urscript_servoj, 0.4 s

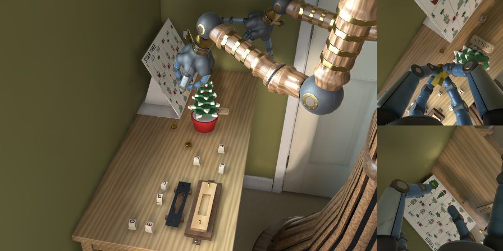R joints -4 -17 18 112 0 -58 -109, 558 -421 233, 58 -22 -78, -3 96 -29, 59, tips 0 -39 178, 146 0 158, 0 40 179, -146 0 157. L joints -33 3 11 100 -1 -80 115, 623 13 246, 36 -15 -92, 2 -99 17, 24, tips 0 22 178, 13 0 179, -1 -22 178, -14 0 178. Torso joints 716. Base. Camera 68 1177 1034, 34 -72 -60, -91 -42 0
servoj([-0.0712, -0.2946, 0.3217, 1.9514, -0.0068, -1.0051, -1.8986]) # right
rq_move(178) # right
set_thumb([0.000, -0.039, 0.178]) # right
set_index([0.146, 0.000, 0.158]) # right
set_middle([0.000, 0.040, 0.179]) # right
set_ring([-0.146, 0.000, 0.157]) # right
servoj([-0.5829, 0.0556, 0.1921, 1.7527, -0.0099, -1.4017, 2.0157]) # left
rq_move(223) # left
set_thumb([0.000, 0.022, 0.178]) # left
set_index([0.013, 0.000, 0.179]) # left
set_middle([-0.001, -0.022, 0.178]) # left
set_ring([-0.014, 0.000, 0.178]) # left
set_torso([0.716])
set_base([0.000, 0.000, 0.0000])

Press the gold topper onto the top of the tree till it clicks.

servoj([-0.0709, -0.2963, 0.3215, 1.9535, -0.0065, -1.0050, -1.8982]) # right
rq_move(177) # right
set_index([0.145, 0.000, 0.159]) # right
servoj([-0.6310, 0.2487, 0.1620, 1.6774, -0.0369, -1.7889, 2.2010]) # left
rq_move(243) # left
set_thumb([0.000, 0.019, 0.177]) # left
set_index([0.006, 0.000, 0.175]) # left
set_middle([0.000, -0.015, 0.175]) # left
set_ring([-0.007, 0.000, 0.175]) # left
set_base([0.000, 0.000, 0.0001])
